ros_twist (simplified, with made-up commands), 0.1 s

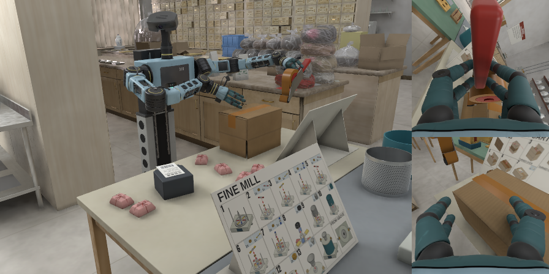R 452 148 1018, 65 61 -45, 70 -71 5, 99, tips 19 -58 131, 19 58 132, -19 59 131, -19 -58 131. L 544 547 1137, 91 -34 -23, 1 -55 84, 15, tips 18 16 131, 19 -15 130, -19 -16 130, -19 15 130. Base. Camera 1529 -1102 1396, -69 64 -33, 69 73 -3

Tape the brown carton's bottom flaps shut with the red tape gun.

right_twist: {linear: {x: 0.000, y: 0.000, z: 0.000}, angular: {x: 0.00, y: 0.00, z: 0.00}}
right_gripper: {position: 0.100}
right_thumb: {thumb_x: 0.000, thumb_y: 0.000, thumb_z: 0.000}
right_index: {index_x: 0.000, index_y: 0.000, index_z: 0.000}
right_middle: {middle_x: 0.000, middle_y: 0.000, middle_z: 0.000}
right_ring: {ring_x: 0.000, ring_y: 0.000, ring_z: 0.000}
left_twist: {linear: {x: 0.010, y: -0.020, z: 0.000}, angular: {x: 0.00, y: 0.00, z: 0.00}}
left_gripper: {position: 0.000}
left_thumb: {thumb_x: 0.000, thumb_y: 0.000, thumb_z: 0.000}
left_index: {index_x: 0.000, index_y: 0.000, index_z: 0.000}
left_middle: {middle_x: 0.000, middle_y: 0.000, middle_z: 0.000}
left_ring: {ring_x: 0.000, ring_y: 0.000, ring_z: 0.000}
cmd_vel: {linear: {x: 0.000, y: 0.000}, angular: {z: 0.00}}
